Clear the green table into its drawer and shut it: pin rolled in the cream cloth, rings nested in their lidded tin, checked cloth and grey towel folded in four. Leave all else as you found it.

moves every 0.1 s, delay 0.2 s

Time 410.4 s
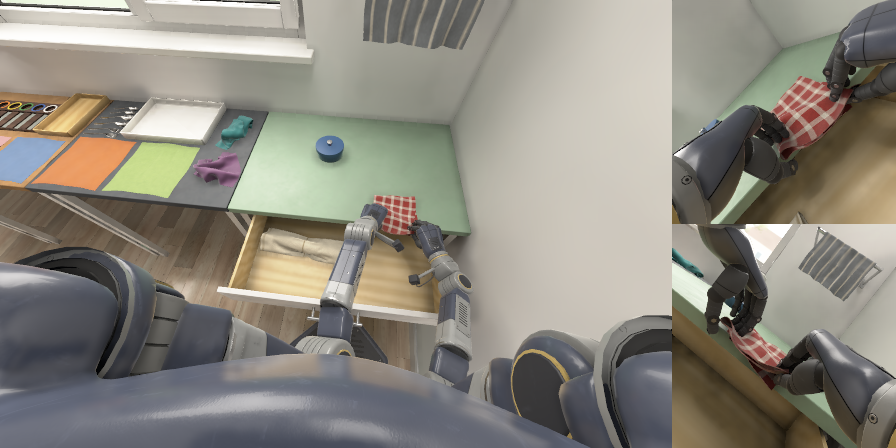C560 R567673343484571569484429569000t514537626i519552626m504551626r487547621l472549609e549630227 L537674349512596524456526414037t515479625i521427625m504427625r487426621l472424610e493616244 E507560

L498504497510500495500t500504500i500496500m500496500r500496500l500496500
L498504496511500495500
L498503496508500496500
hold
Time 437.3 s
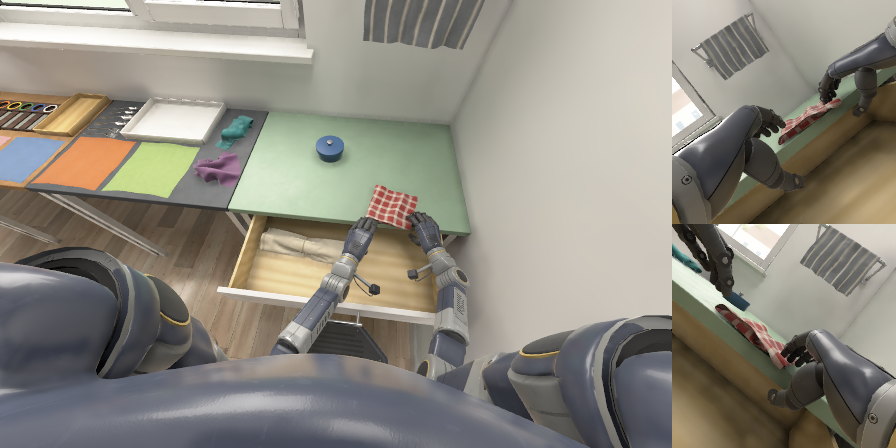C560 R569678349484571569484429569051t515514625i521580625m504580626r488579622l473583609e550631234 L529673338533570563468571437079t514500624i521406625m504406625r487406622l473406607e464626230 E507560

R500497496t500503500i500496500m500495500r500496500l500497500
R500497495t500504500i500495500m500495500r500496500l500496500
R499497495t500504500i500495500m500495500r500496500l500496500
R499497496t500504500i500495500m500495500r500496500l500495500
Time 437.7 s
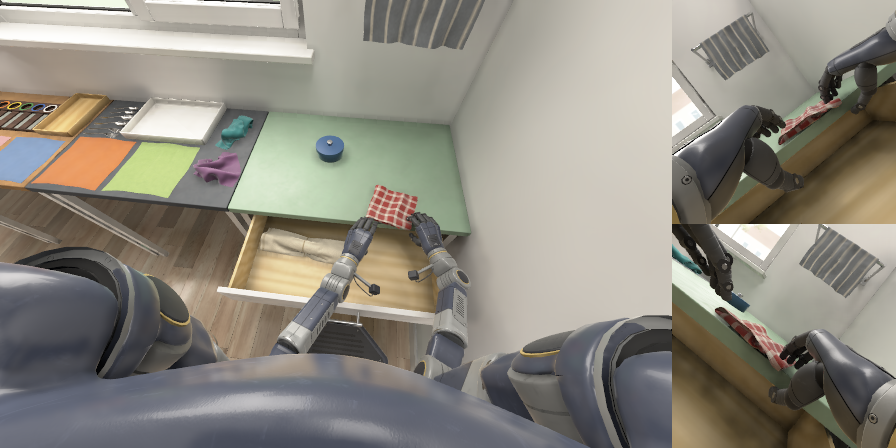C560 R569677348485571569484429569044t515518624i521577625m504577625r488575622l473577609e548631234 L529673338533570563468571437079t514500624i521406625m504406625r487406622l473406607e464626230 E507560

R499497496t500504500i500495500m500495500l500496500
R499497496t500504500i500495500m500495500r500496500l500496500
R499497496t500504500i500495500m500495500r500496500l500496500
R499497496t500504500i500495500m500495500r500496500l500496500
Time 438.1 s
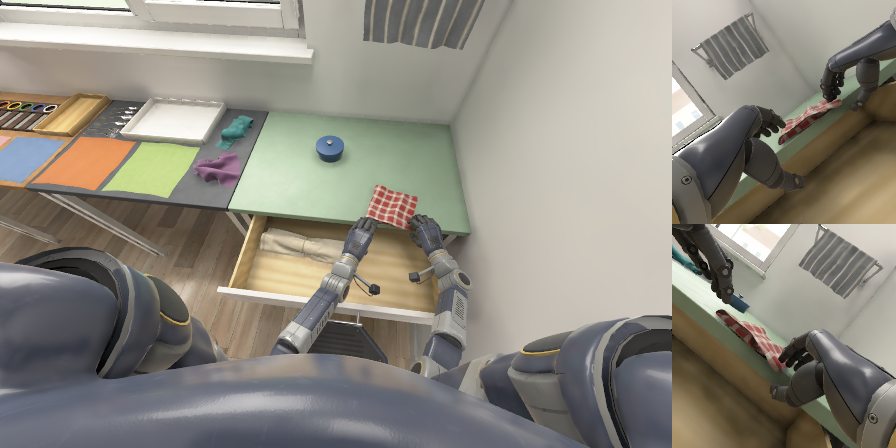C560 R568676346485571569484429569032t515522624i521570625m504570625r488570622l472572609e545630233 L529673338533570563468571437079t514500624i521406625m504406625r487406622l473406607e464626230 E507560

R499497495t500504500i500496500m500496500r500496500l500496500
R500498495t500505500i500496500m500496500r500496500l500496500
R500498496t500505500i500496500m500496500r500496500l500496500
R499498496t499505500i500496500m500496500r500496500l500496500
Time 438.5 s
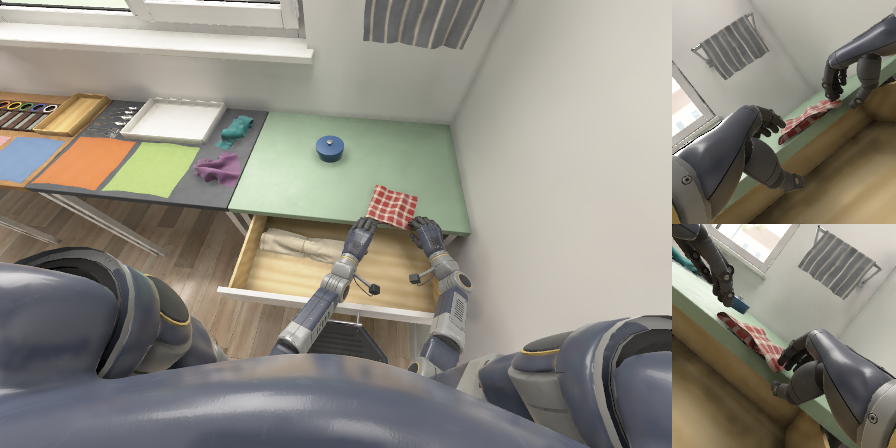C560 R568675344485571569484429569022t516527624i521564625m504564625r488565622l472567609e543630233 L529673338533570563468571437079t514500624i521406625m504406625r487406622l473406607e464626230 E507560

R499498496t499505500i500496500m500496500r500496500l500496500e493499502
R500498496t500505500i500496500m500496500r500496500l500496500
R500498496t500503499i500498499m500499499r500494500l500494500
R499498496t501508498i500496499m500497499r500494500l500494500
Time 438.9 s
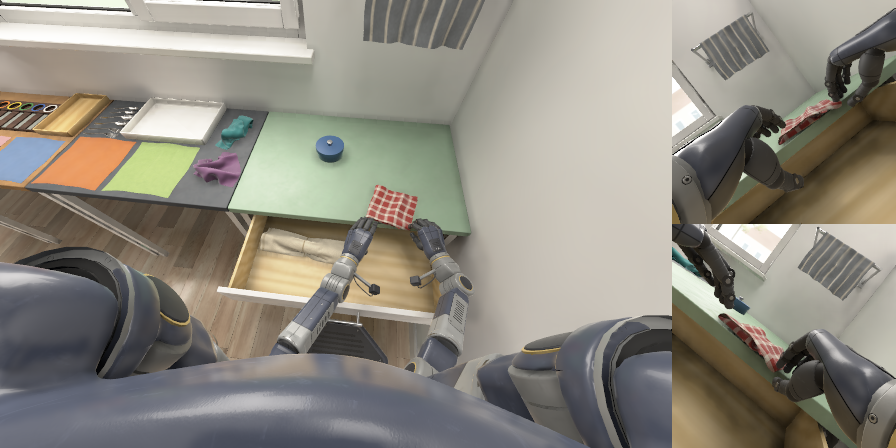C560 R568674343485571569484429569011t515533625i521559625m504559625r488560622l472562609e541630233 L529673338533570563468571437079t514500624i521406625m504406625r487406622l473406607e464626230 E507560

R500498496t500504500i500496500m500496500r500496500
Ri500497501r500495500l501494500
R500499498t499501501i500497500m500496500r500495500l501494500
Rt500503500i500495500m500495500r500495500l501495500
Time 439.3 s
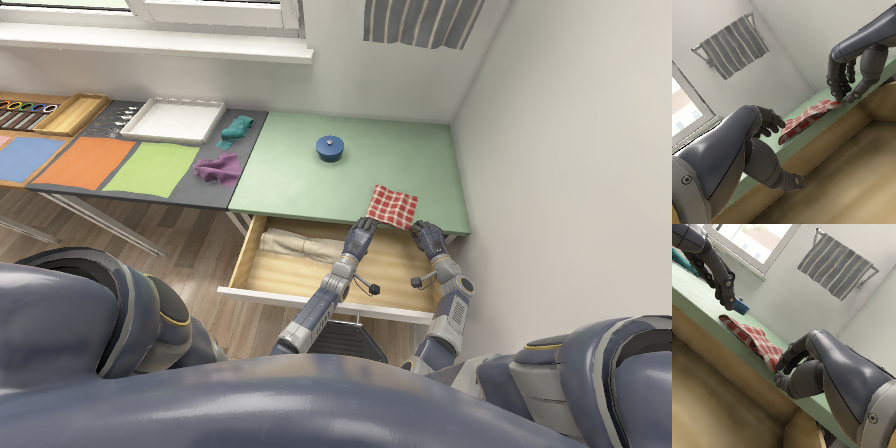C560 R569674341485571569484429569001t515539624i521555625m504555625r488553622l472555609e539629233 L529673338533570563468571437079t514500624i521406625m504406625r487406622l473406607e464626230 E507560

Rt500504500i500495500m500495500r500496500l500497500
Rt500505500i500494499m500495500
Rt500506500m500496500
hold
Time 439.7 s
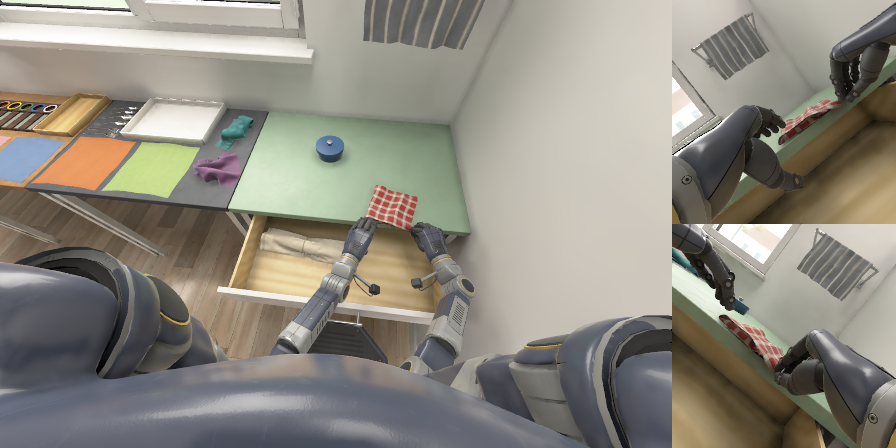C560 R569674341484571569484429569000t515541625i521552626m504550625r488548622l472549610e539629233 L529673338533570563468571437079t514500624i521406625m504406625r487406622l473406607e464626230 E507560

Rt501508497i500494498m500498499
Rt502516494i499490496m500495497
Rt502524491i498486494m501493496
hold
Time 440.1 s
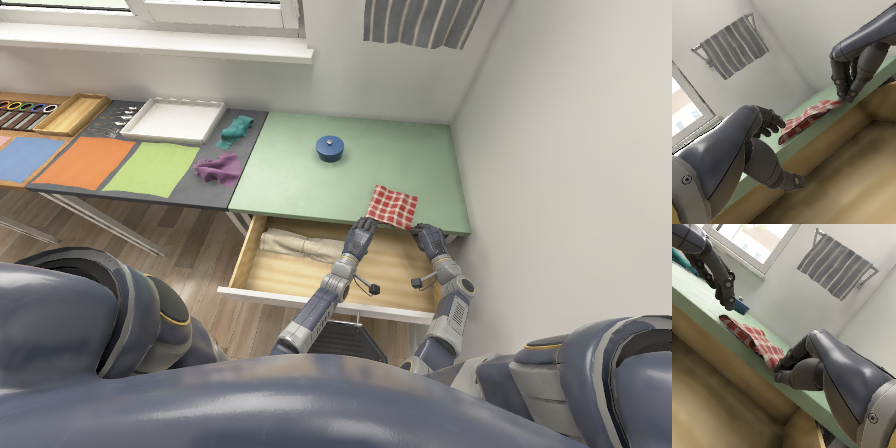C560 R569674341484571569484429569000t515541625i522550626m504548626r488547622l472549610e539629233 L529673338533570563468571437079t514500624i521406625m504406625r487406622l473406607e464626230 E507560

Rt503522492
R498498500
R497493501499500500500
R495489502498500500500
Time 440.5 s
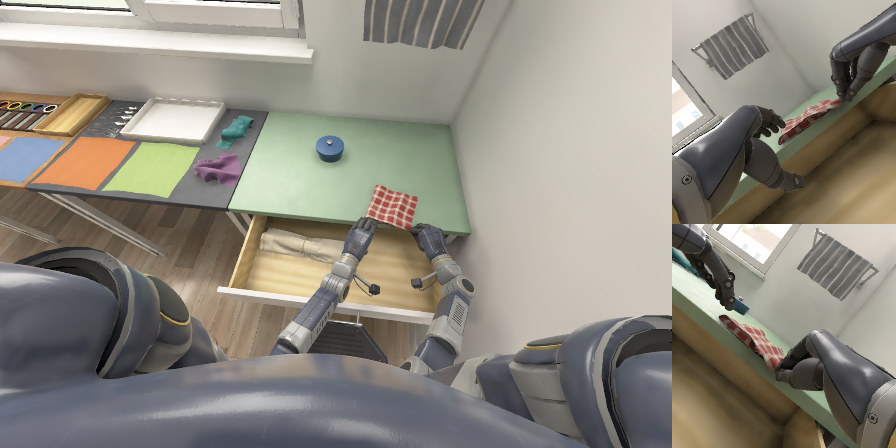C560 R569674341484571569484429569000t514543625i519551626m505548626r488547622l472549610e539629233 L529673338533570563468571437079t514500624i521406625m504406625r487406622l473406607e464626230 E507560

R495487502
R495487502499501499500
R495487503498501499500
R495487503t501500499i502499499m499502499r500504500l500504500
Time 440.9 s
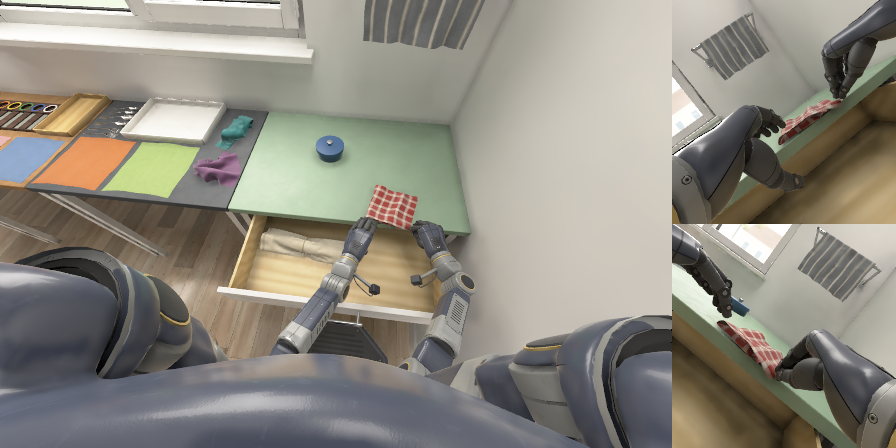C560 R567669342485572568484431570000t514543625i519551626m505548626r488547622l472549610e537629232 L529673338533570563468571437079t514500624i521406625m504406625r487406622l473406607e464626230 E507560

R494487502499500500500t501499499i502500500m499503500
R495489502499500500500t500499499i502500500
Rt500503498i500498499m499500500
R499497500i500497499m500499500
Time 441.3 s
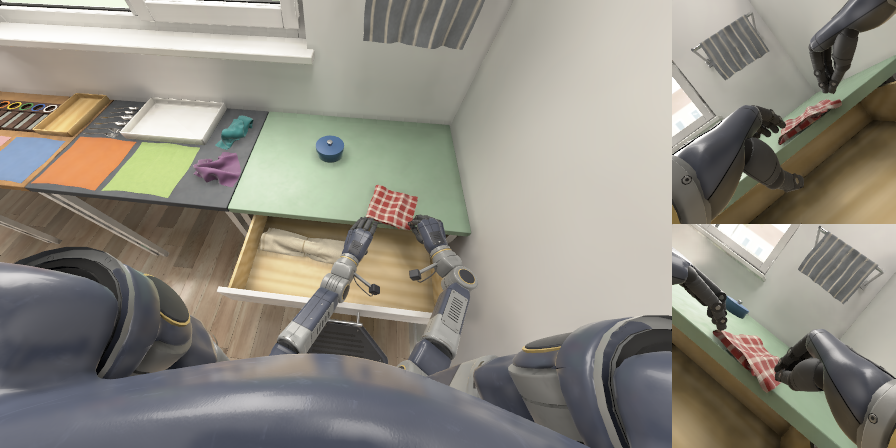C560 R565664344486574566484433572000t515542625i521552626m504550625r488550622l472552609e535628231 L529673338533570563468571437079t514500624i521406625m504406625r487406622l473406607e464626230 E507560

Rt501505499
Rt501505499i499497499
R499499500498499499500t501504499
R498498505493497498500t501499499i500501499m500503499r500503500l500503500
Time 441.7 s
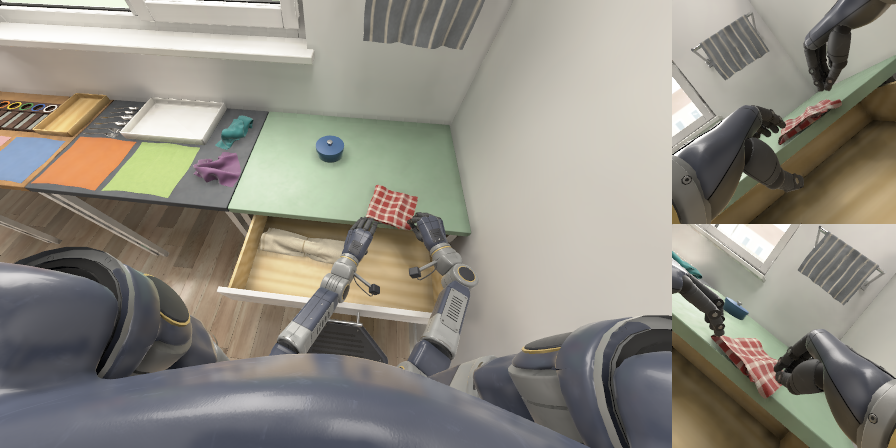C560 R565663344486574566484433572000t514543624i522552626m504550626r488551622l472553610e535628231 L529673338533570563468571437079t514500624i521406625m504406625r487406622l473406607e464626230 E507560

R497495510489495497500t500496500i500503500m500504500r500505500l500505500
R497494512488495496500t500486500i501514501m500514500r500510500l500511500
R496494512488495496500t500493500i500506500m500506500r500506500l500506500
R496493512488495496500t500488500i500511500m500511500r500511500l499511500
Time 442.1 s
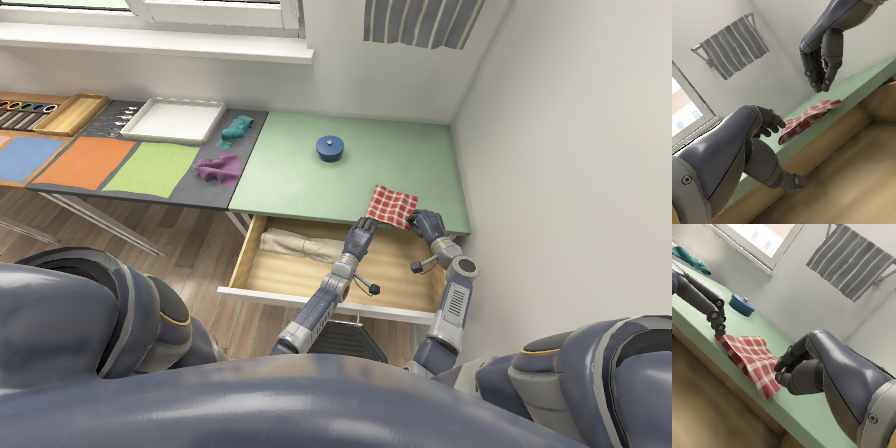C560 R564662347485582556478442579000t514540624i522554626m504554625r488554622l472557609e544630232 L529673338533570563468571437079t514500624i521406625m504406625r487406622l473406607e464626230 E507560

R496493512487495496500t501497500i499502499m500503500r500505500l500504500
R496494512487496496500t501490500i499510499m500511500r500510500l501509500
R496496512488496496500t500496500i500503500m500504500r500504500l501504500
R495497513488495495500t500489500i500511500m500511500r500511500l500511500
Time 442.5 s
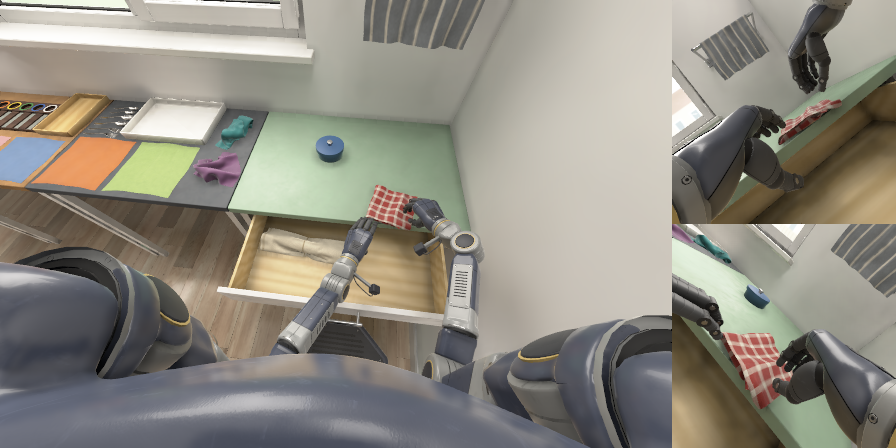C560 R563661351486591540470457585020t515529624i521564626m504564625r488564622l472567610e556631236 L529673338533570563468571437079t514500624i521406625m504406625r487406622l473406607e464626230 E507560

R494499513488495495500t500496500i500504500m500504500r500504500l500505500
R493503514489495495500t500489500i500511500m500511500r500511500l500511499
R492506514490495495500t500496500i500503500m500503500r500504500l500503499
R491507514490495495500t500489500i500510500m500510500r500511500l500510500
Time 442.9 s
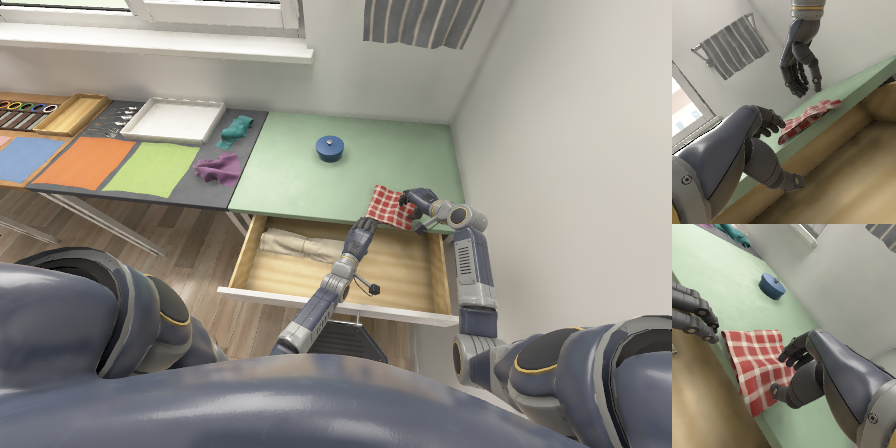C560 R561660356491597522461477589038t515521624i521573625m504574625r487574622l472576610e573628247 L529673338533570563468571437079t514500624i521406625m504406625r487406622l473406607e464626230 E507560

R491507514491495495500t500496500i500503500m500503500r500503500l500503500
R492508512491495496500t500489500i500511500m500511500r500510499l500509499
R494509509493496497500t500488500i500512500m500512500r500512499l500510497
R496509505497498498500i500511500
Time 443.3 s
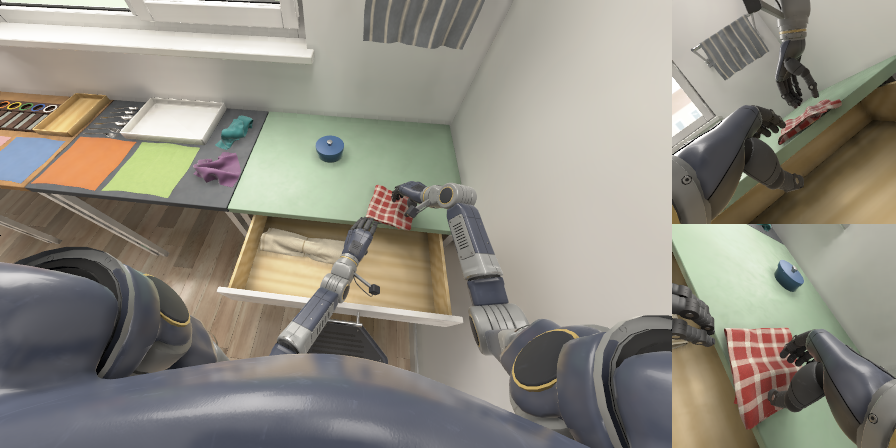C560 R558664362497600506453494588056t515512624i521582625m504582625r487583622l472585610e582622261 L529673338532570563468571437079t514500624i521406625m504406625r487406622l473406607e464626230 E507560

R498509502r500506500e502497505
R499510499
R499509499
R499506499
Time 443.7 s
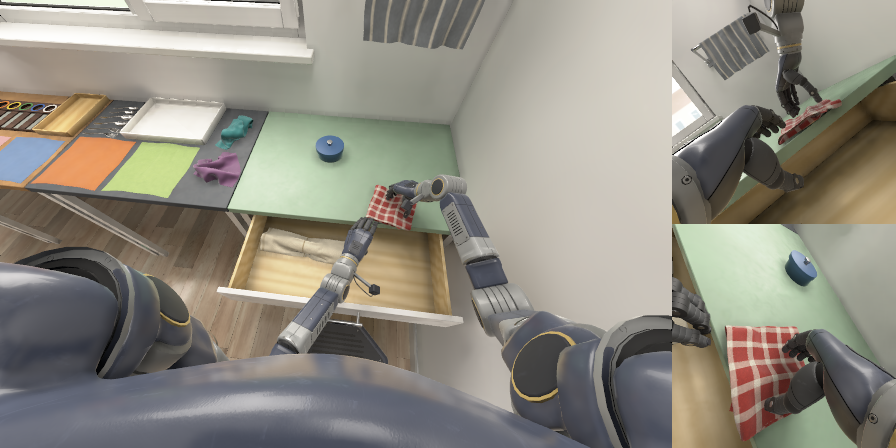C560 R556668365501600499450501586079t515500624i521594626m504594625r487595621l472595607e583618268 L529673338533570563468571437079t514500624i521406625m504406625r487406622l473406607e464626230 E507560

hold
R499499499
hold
hold
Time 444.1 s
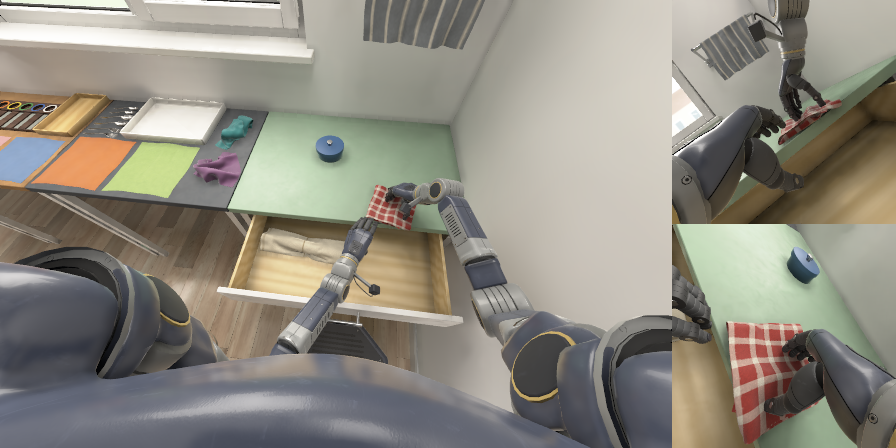C560 R556671365500600499450501587080t515499624i521594626m504594625r487595621l472595607e583619267 L529673338533570563468571437079t514500624i521406625m504406625r487406622l473406607e464626230 E507560

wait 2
R499501499
R499502499
R499502499
R500502499
R500502499
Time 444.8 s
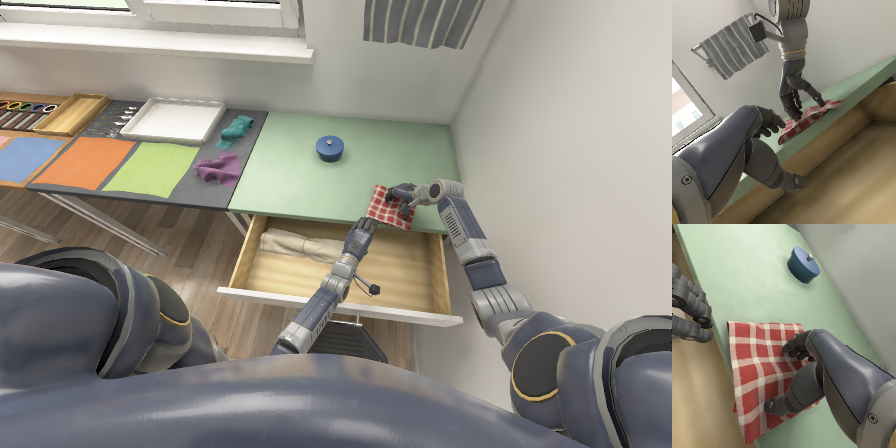C560 R556671365500600499450501587080t515499624i521594626m504594625r487595621l472595607e583619267 L529673338533570563468571437079t514500624i521406625m504406625r487406622l473406607e464626230 E507560

R499502499
hold
Rm501501500
hold
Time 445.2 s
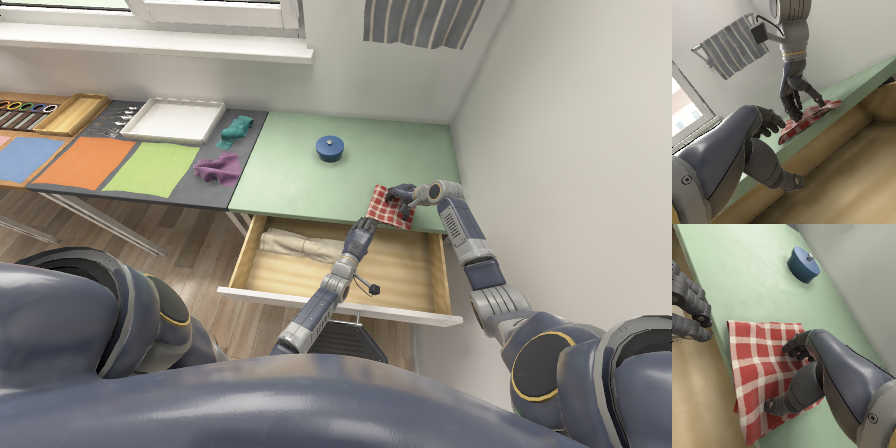C560 R556672365500600500450500587080t515499624i521594626m504594625r487595621l472595607e583619268 L529673338533570563468571437079t514500624i521406625m504406625r487406622l473406607e464626230 E507560

hold
R500501499499502500500
R500502500499506500500
R500502501499509499500
R500502502499511499500
R501502502500512500500m499501501
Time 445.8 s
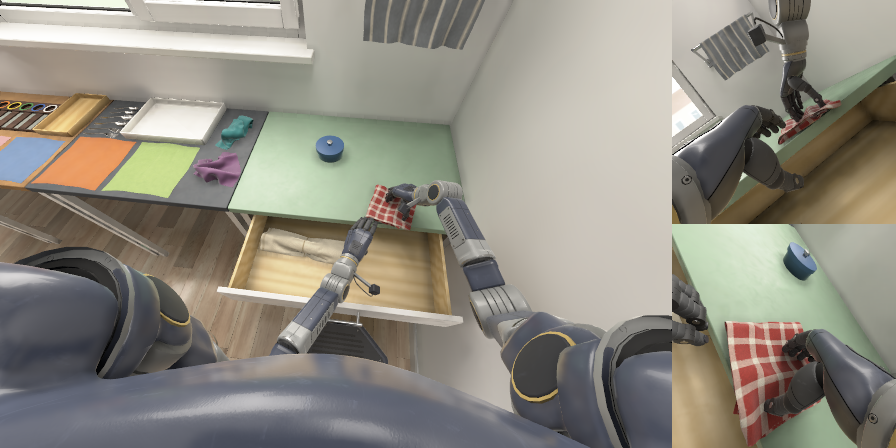C560 R557672365500600499455501589080t515499624i521594626m505594625r487595621l472595607e582619267 L529673338533570563468571437079t514500624i521406625m504406625r487406622l473406607e464626230 E507560

R501502502500512500500t501500501
R501502502499512499500m498501501
R501503502499511499500
R501503501499511500500t501502500m499500500r500496500l500497501
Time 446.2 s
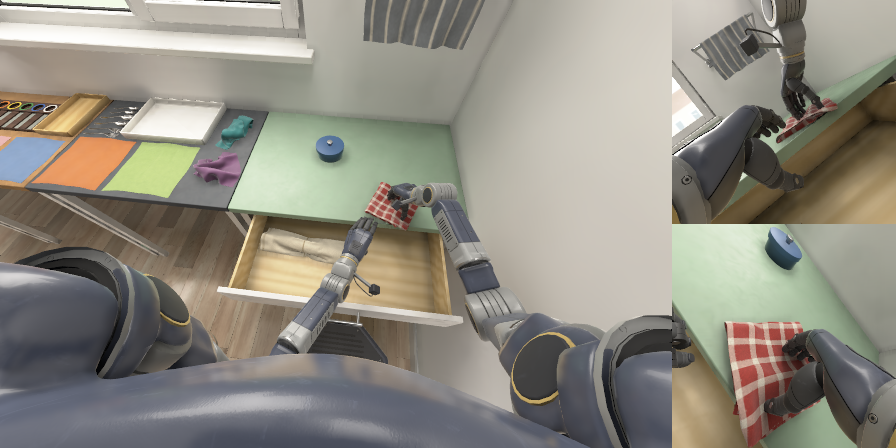C560 R557672367500600500471500596081t514499625i521594626m505595625r487595621l472595607e580621266 L529673338533570563468571437079t514500624i521406625m504406625r487406622l473406607e464626230 E507560

R501503501499512500500t501508500i500496500m500498500r500494500l500496502
R501503502499512500500t501516501i500492501m500496500
R501503502499512499500t501517500i500491500m500494500r500497500
R501503501499512499500t501511500r500497500l501497501
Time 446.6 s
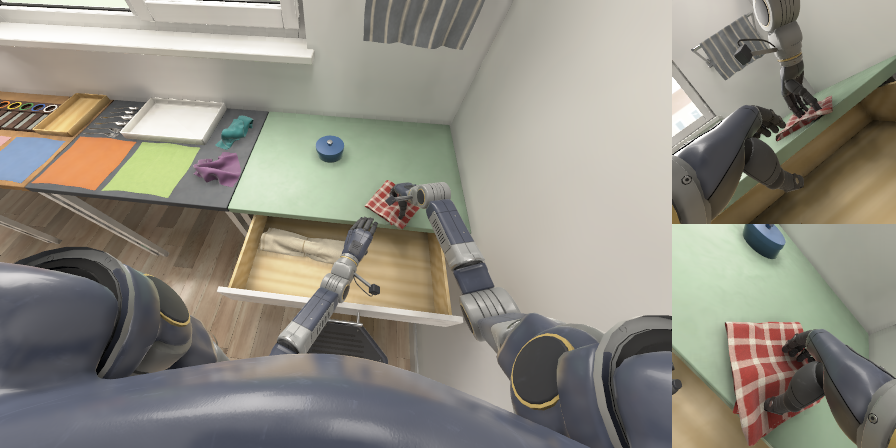C560 R557672368500600499487501599076t515502625i521592626m505594625r487590621l472592608e578621267 L529673338533570563468571437079t514500624i521406625m504406625r487406622l473406607e464626230 E507560

R500503500499512500500t500503499m499497500r500496500l501496501
R501503500499512500500t501501499i500497500m499495500r500493500l500493500
R501503500500512500500r500493500l500493500
R501502499500512500500t501500500i500498500m500495501r500494500l500495500
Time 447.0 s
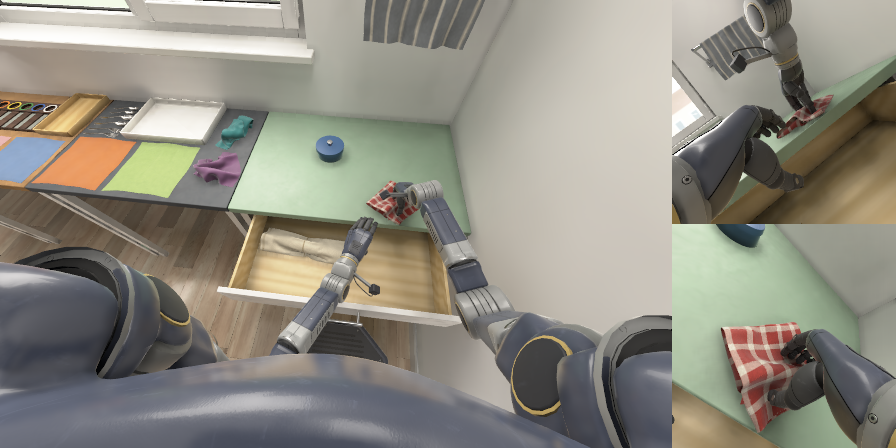C560 R558672369500600499506501600059t514512625i521585626m504588625r487585621l473586610e575622268 L529673338533570563468571437079t514500624i521406625m504406625r487406622l473406607e464626230 E507560

R501502499499512500500t500501500i500498500r500495500l500496500
R501503499499512499500m500497500
R501503498499512499500m499497500l500498500
R501503497499512500500i500499500r500498500l500499500
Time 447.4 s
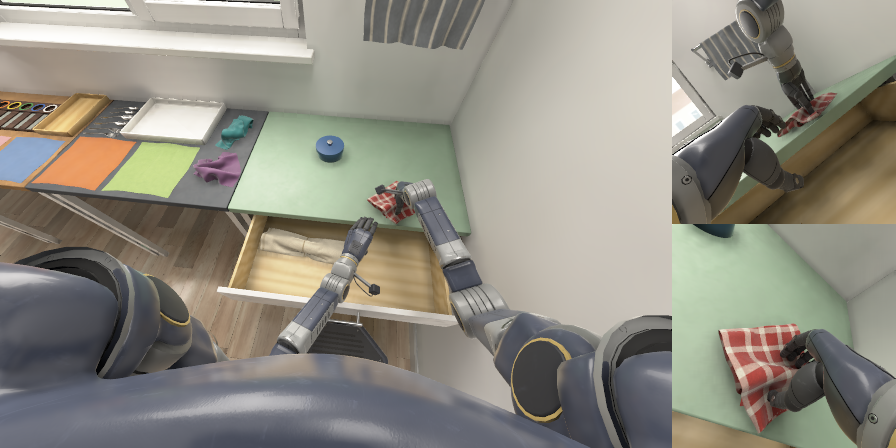C560 R558672370500600499523501597056t514512624i521582626m505584625r487578621l473580609e573622269 L529673338533570563468571437079t514500624i521406625m504406625r487406622l473406607e464626230 E507560

R501503497499512500500l500499500
R501503497499512500500m500498500r500498500l500498500
R500503497499512500500i500499500m500498500
R501503497500512500500
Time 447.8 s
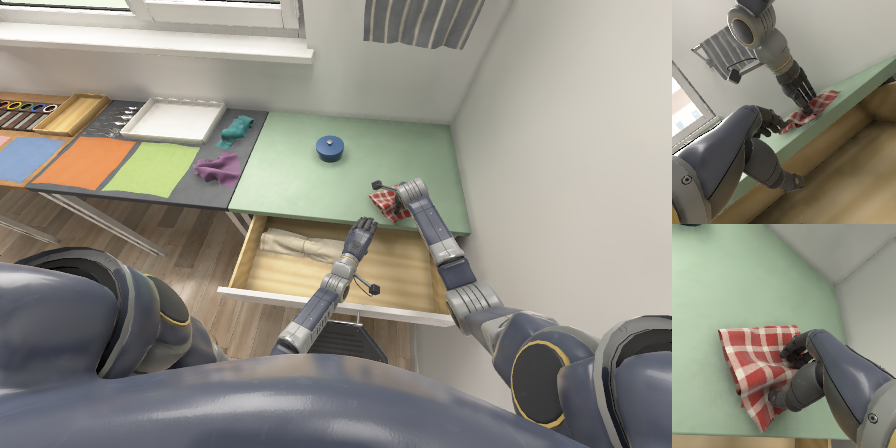C560 R559672370500600499540501592054t514512624i521581625m504582625r487576622l473578609e571622270 L529673338533570563468571437079t514500624i521406625m504406625r487406622l473406607e464626230 E507560

R501503497500511500500r500499500
R501503497499512500500t501501500m500498500l500499500
R500503497499512500500
R501503497499512500500
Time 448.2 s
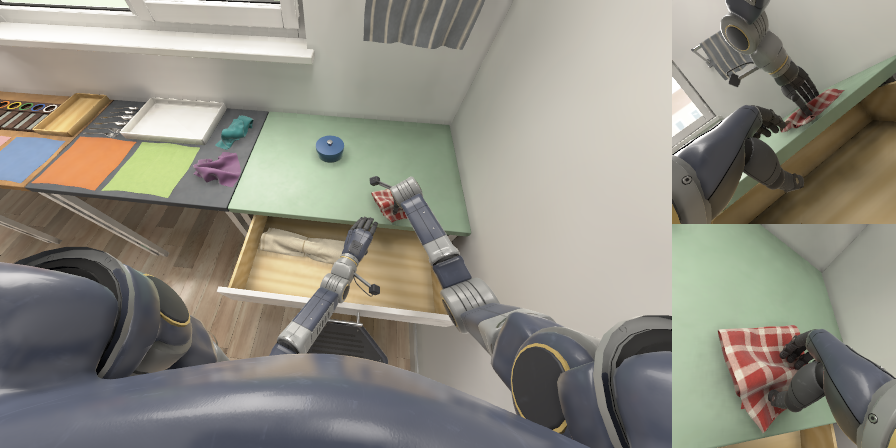C560 R559672369500600499554501584053t514513624i521580625m504581625r487575622l473577609e569622272 L529673338533570563468571437079t514500624i521406625m504406625r487406622l473406607e464626230 E507560

R501503497499512500500r500499500
R501503497499510500500
R500503497499506500500t501501500
hold
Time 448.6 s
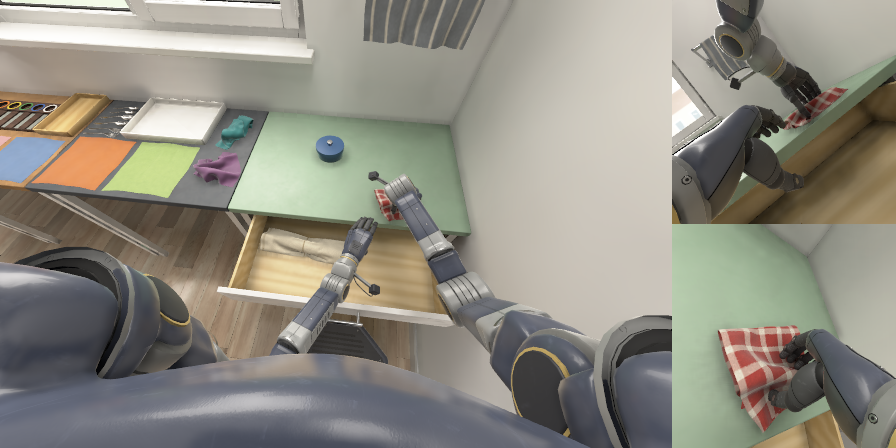C560 R560672369500600499567501574052t514513624i521579625m504580625r488574622l472577609e568621274 L529673338533570563468571437079t514500624i521406625m504406625r487406622l473406607e464626230 E507560

R500503498
Rl500499500
hold
R500499499500500500500
R500498498
R500495498i500499500m500499500
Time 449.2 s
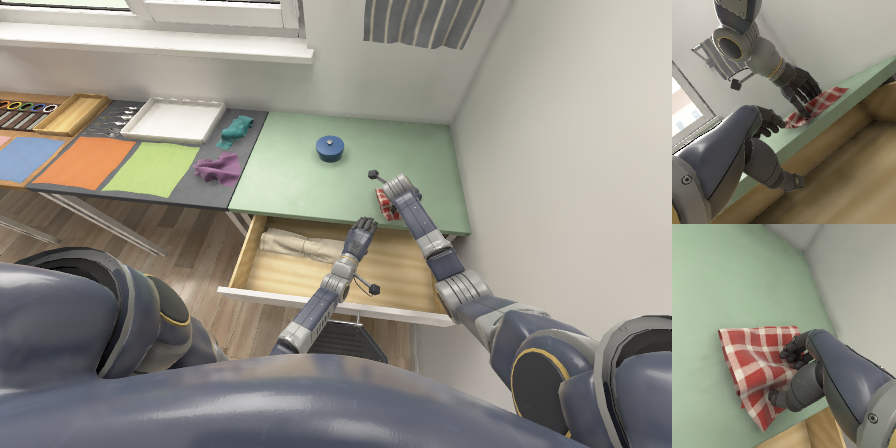C560 R560672369500600499568501573052t514513624i521579625m504580625r488574622l472576609e567621274 L529673338533570563468571437079t514500624i521406625m504406625r487406622l473406607e464626230 E507560

R499489498500498499500
R499484499501495499500
R499481499502492499500t500497500i500504500m500504500r500509500l500510500
R501482497503491499500t500489500i500513500m500512500r500513501l500515499
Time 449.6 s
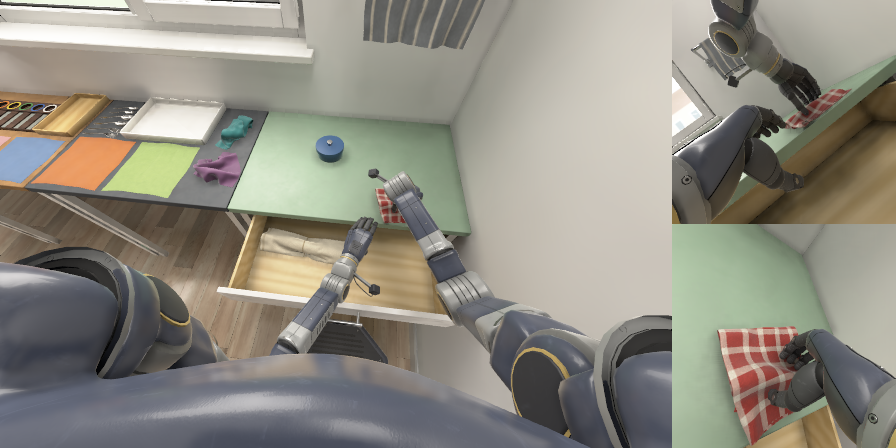C560 R559669368501600499567500575050t515514624i521579625m504579625r488574622l472576609e567621274 L529673338533570563468571437079t514500624i521406625m504406625r487406622l473406607e464626230 E507560

R503486495504490498500t500486500i500515500m500514500r500515501l500516498
R506492493505488498500r500513500
R508498490505487499500
R510500489505487499500r500504499l500502499
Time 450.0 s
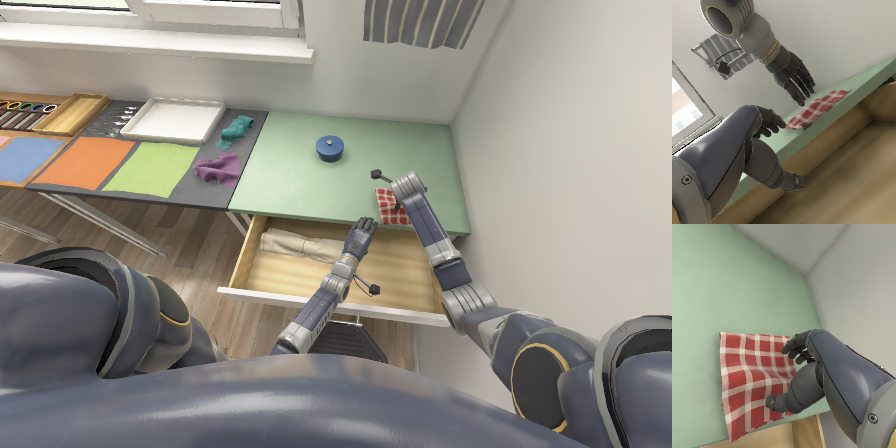C560 R561662367503600505553494585077t515501624i521593626m504593625r487590623l472594608e569624267 L529673338533570563468571437079t514500624i521406625m504406625r487406622l473406607e464626230 E507560

R510501488505487499500
R510501488505487499500
R510501488506487499500
R510501489506487499500
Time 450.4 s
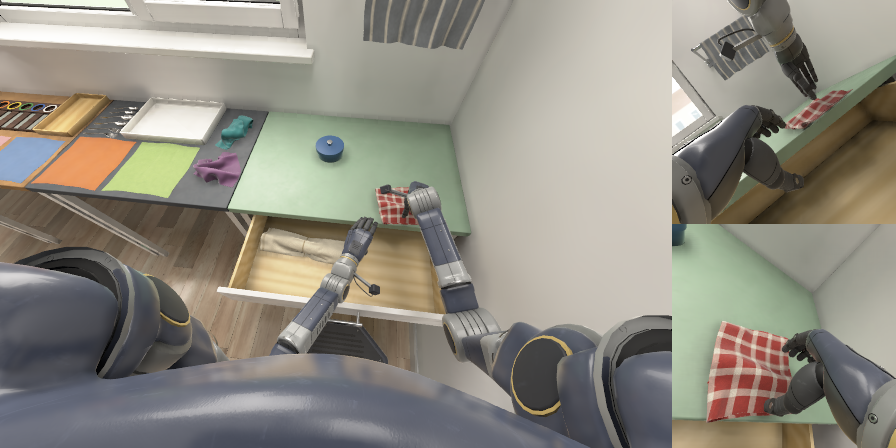C560 R565663362502599513535487593080t515499624i521594625m504594625r487594622l473593608e568628254 L529673338533570563468571437079t514500624i521406625m504406625r487406622l473406607e464626230 E507560

R510501489506487499500
R511501488505487498500t500501500i500499500
R511501488505486498500
R510502488506486499500
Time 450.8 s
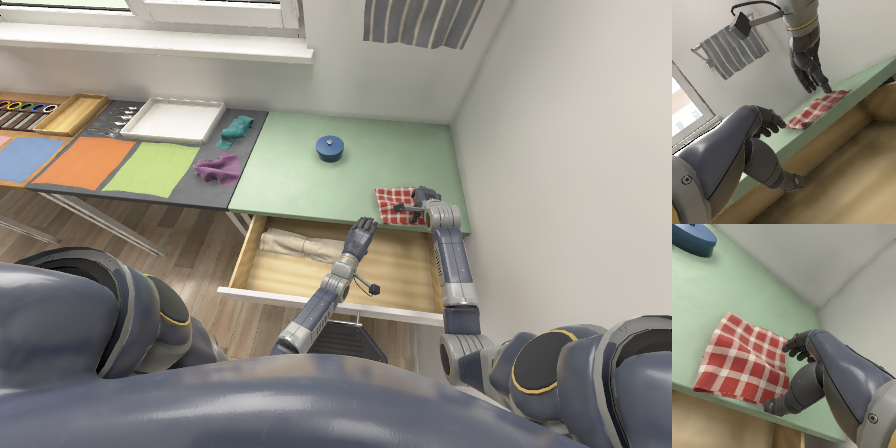C560 R569663359501598521518479596080t515499624i521594625m504594625r487594622l473593608e566630246 L529673338533570563468571437079t514500624i521406625m504406625r487406622l473406607e464626230 E507560

R511501488506487499500
R511501489505487498500
R511501489505486498500
R508501491504489499500
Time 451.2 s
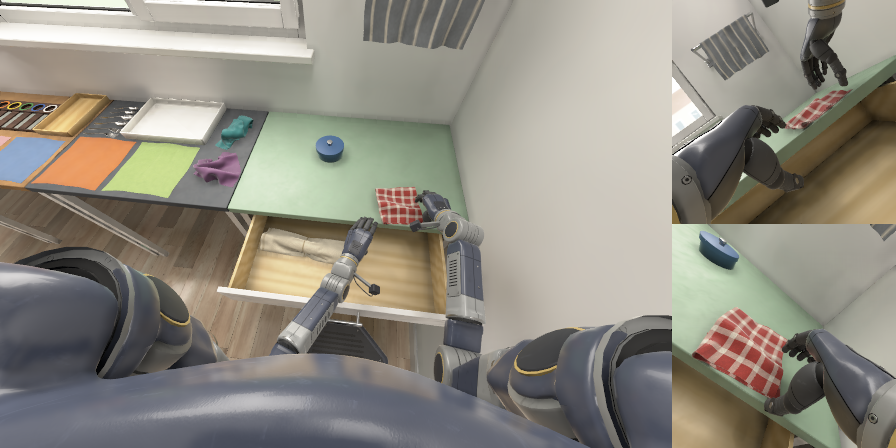C560 R575664354497595530496470595079t515500624i521593625m504594625r487594622l473593608e561631239 L529673338533570563468571437079t514500624i521406625m504406625r487406622l473406607e464626230 E507560

hold
R500500498501499500500
hold
hold
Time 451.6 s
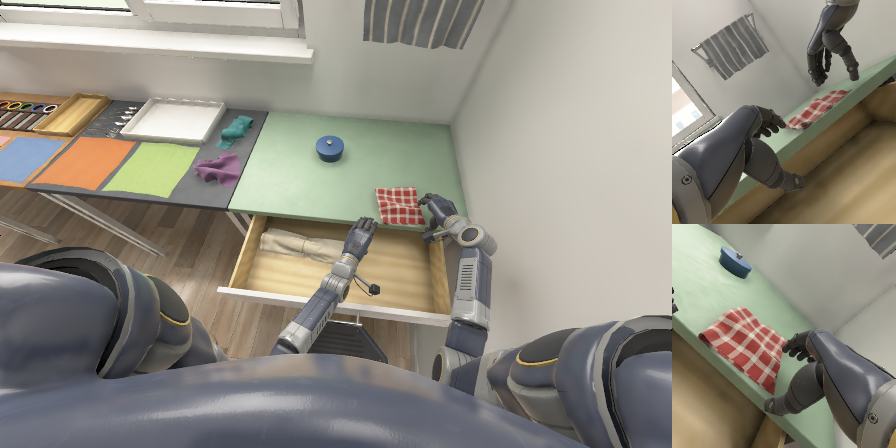C560 R577664352495594533486466593079t515500624i521593625m504594625r487594622l473593608e560631238 L529673338533570563468571437079t514500624i521406625m504406625r487406622l473406607e464626230 E507560

hold
R499503495506498501500t500502500i500499500m500498500r500498500l500501500 L511498505t501497500i500502500m500501500r501502500l499500500
R500507490512497502500t500503500i500497500m500497500r500497500l499500500 L523496511t501492501i500504501m500503501r501504500l500502501
R501509488515497503500t500506500m500498500 L526494514t500499500i500501500m500501500
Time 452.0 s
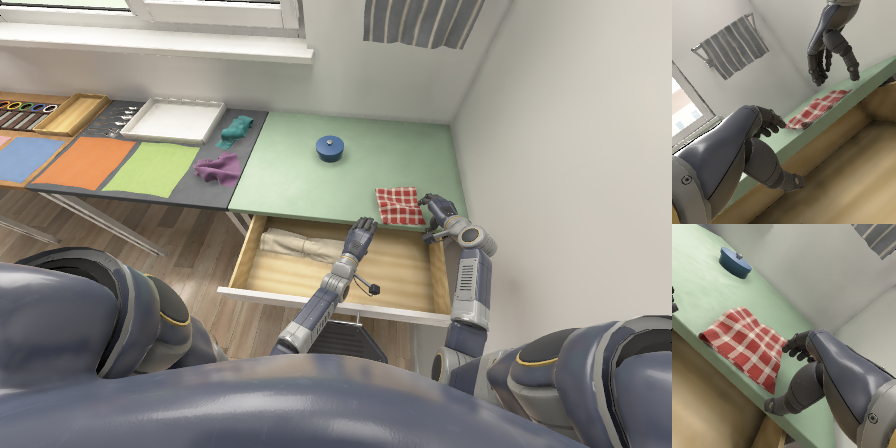C560 R577665351494593537486463592078t515500624i521593625m504594625r487594622l473593608e558631237 L531673339533570563468571437079t515500624i521406625m504406625r487406622l472406608e466626231 E507560

R501509488515497503500t500503500i500497500m500497500r500497500l500499501 L525495513500500500500t500494500i500503500m500502500r500503500l500501500
R501509488515496503500t500506500i500497500 L519501512t500500499i500501500m500503500l500501500
R501510490516496502500t500501500i500498500m500497500r500498500l501498501 L513507511t500498500m500501500
R501518496515498502500 L510510510t500492500i500505500m500504500
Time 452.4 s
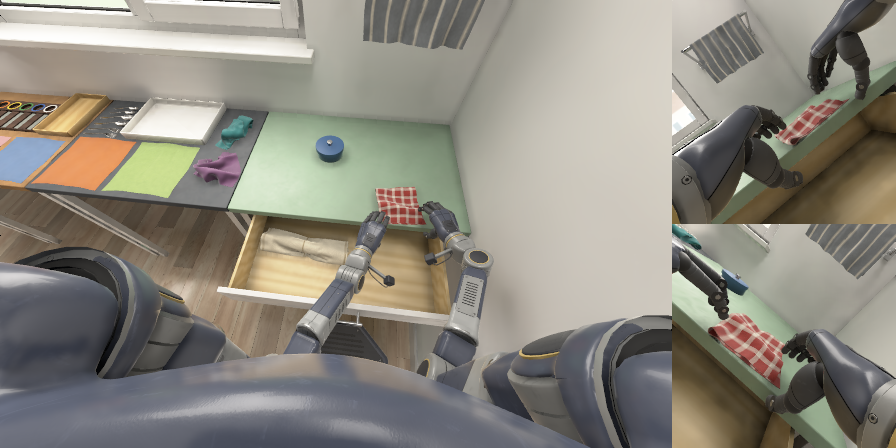C560 R577668347489584554484445582070t515505624i521590625m504590625r487591622l472593608e551631235 L541672344532571563467571437071t515495625i521409626m504408625r488410622l473409608e474625236 E507560

R500525502512500502500r500499500 L508510508t500498500i500500499m500501500
R500521503 L505509505t500492500i500503500m500503500
R500511501502500500500 L502507501t500505500i500499500m500501500l501502501
R499506499 L499505499
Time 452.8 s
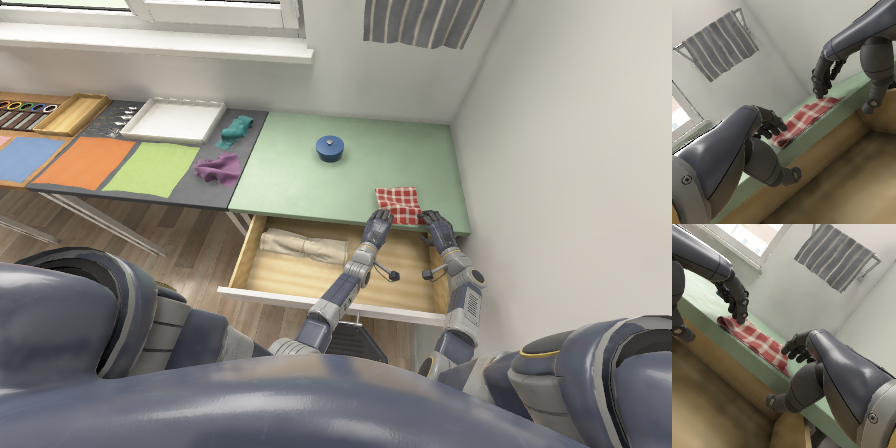C560 R578676347485571568484430570067t515506624i521588625m504588625r488589622l473591609e552631235 L545677348532571563468571437064t515490625i521412625m504411625r488410622l472409608e479624243 E507560

R498505499 L498505498m500499500l500501500
L498503499l499499500
hold
hold
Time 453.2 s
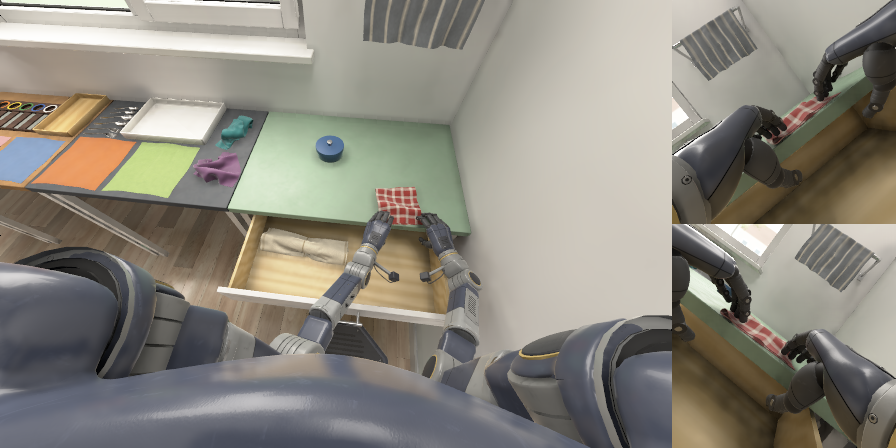C560 R578679347485571569484429569068t515506624i521588625m504588625r488589622l473591609e555631236 L545679348532571563468571437067t515494625i521412626m504412625r488410622l473412609e480624245 E507560

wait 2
R499500499
L499500499
L499501499
L499501500
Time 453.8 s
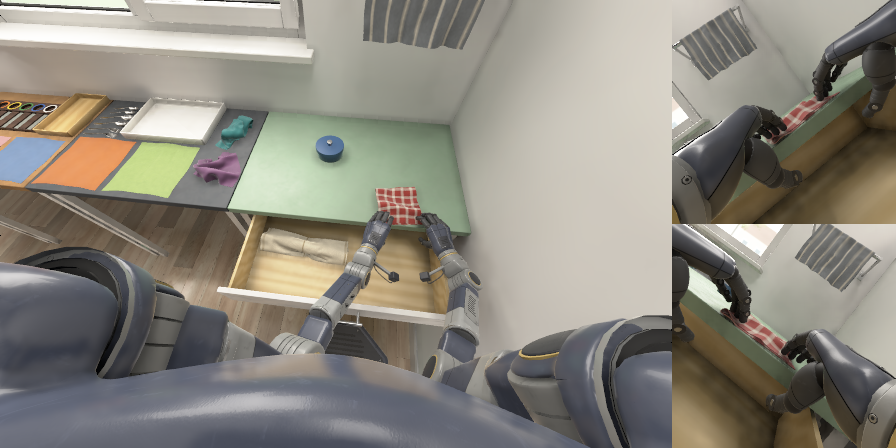C560 R578680347485571569484429569068t515506624i521588625m504588625r488589622l473591609e555631236 L545679348532571563468571437068t515494625i521412626m504411625r488410622l472409609e480624246 E507560

L499501500
R499500499
R499501499 L499501499
hold
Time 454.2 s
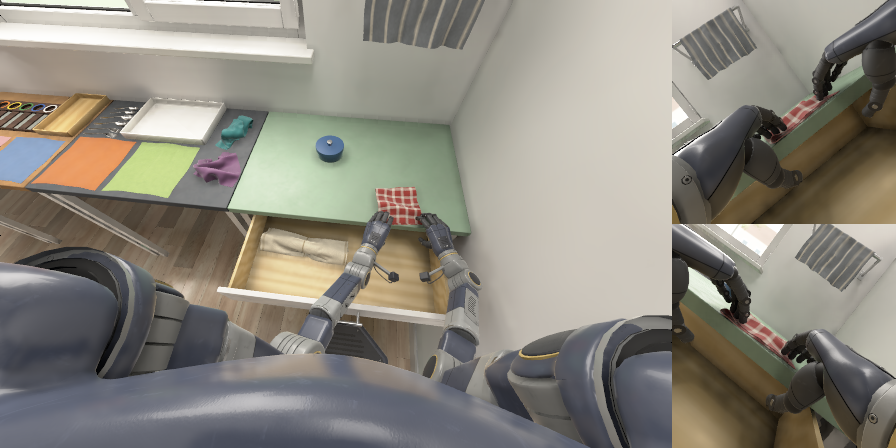C560 R578680347485571569484429569068t515506624i521588625m504588625r488589622l473591609e555631236 L545680348532571563468571437068t515494625i521412626m504411625r488410622l472409609e480624246 E507560

Lm500501500
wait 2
R499499497i500498500 L499499498t500498500i500501500r500506500l500505500
R498499494r500499500l500499500 L498499496t500493500i500504500m500502500l500505500
R497499492i500497500 L497499495t500497500i500502500m500501500l500503500
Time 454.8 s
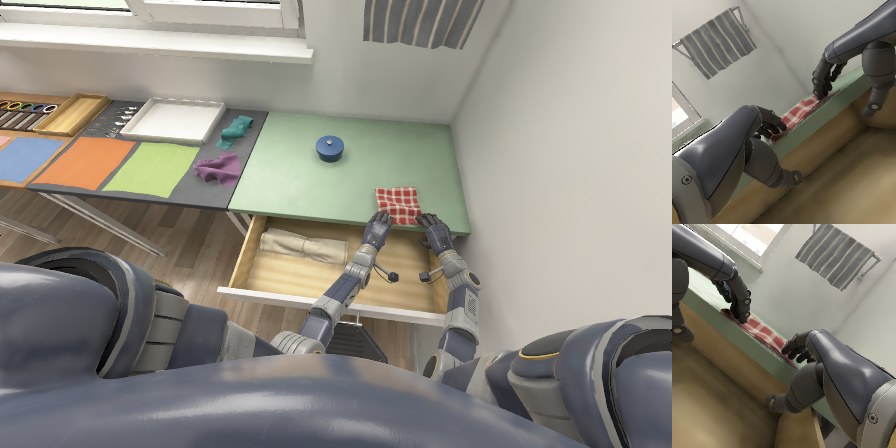C560 R578680347485571569484429569068t515506624i521589625m504588625r488589622l473591609e555631236 L545680348532571563468571437068t515494625i521411625m504411625r488411622l472410609e480624246 E507560

R497499492t500502500i500498500r500497500l500498500 L497499495t500492500i500505500m500503500r500502500l500500499
R497499492t500501500i500498500m500499500r500499500l499500500 L497499495t500503500i500501500m500501500r500496500l500495499
R497499493t500502500m500500501r500498500l500498500 L497499495m500501500r500496500
R497499493t500500501i500498500m500499500r500501500l500500501 L497499495
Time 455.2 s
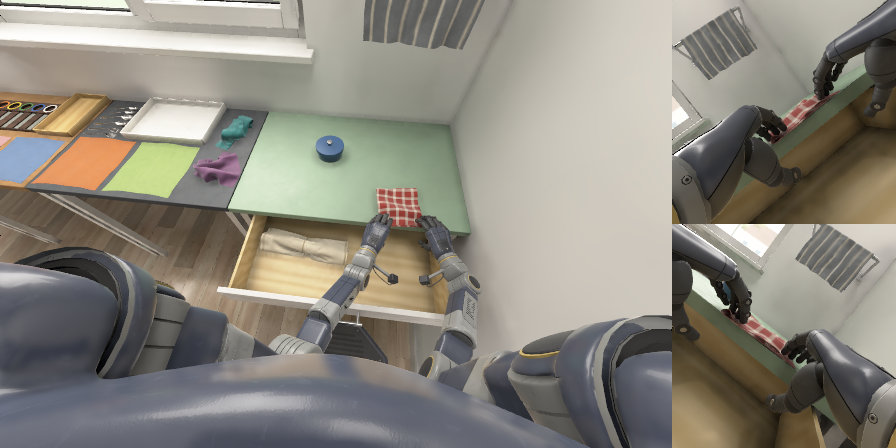C560 R577680344485571569484429569067t515506624i521588625m504588625r488587622l473589609e551631235 L544680347532571563468571437060t515488625i521414625m504412625r488416622l473418611e479624244 E507560

R497499493t500502500r500498500l500499500 L497499495m500501500r500500499l499496499
R497499492t501500500m500498500r500501500l500501500 L497499496i500501500
R497499493t500500499i500498500r499500500 L497499496
R498499496t500499500r500501500 L498499497
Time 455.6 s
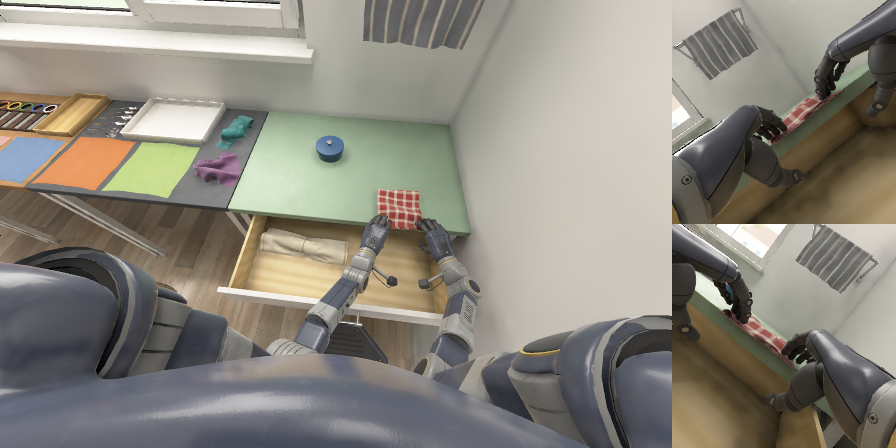C560 R576680342485571569484429569065t515507625i521587625m504587625r488587622l472588609e548631235 L543680345532571563468571437065t515493625i521413625m504413625r488413622l473413610e478625242 E507560

hold
hold
hold
R499499500501500501500t500501500i500498500r500496500l500496500 L500499500t500497500i500502500m500503500r500502501l500503500
R499498500502500501500t500505500i500497500m500499500r500493500l500493500 L500498501501500499500m500501500r500506501l500506500
